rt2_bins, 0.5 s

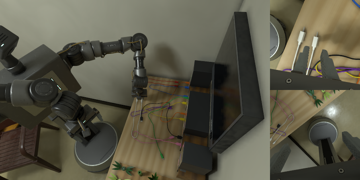R 454 40 468, 0 0 -100, 1 -100 0, 110. L 330 465 73, -13 17 -98, 79 61 0, 25. Base. Camera 835 32 1084, -47 37 -80, 74 66 -13

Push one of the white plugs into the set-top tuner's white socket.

0 128 128 128 128 128 128 0 125 134 95 128 128 128 197 128 128 128
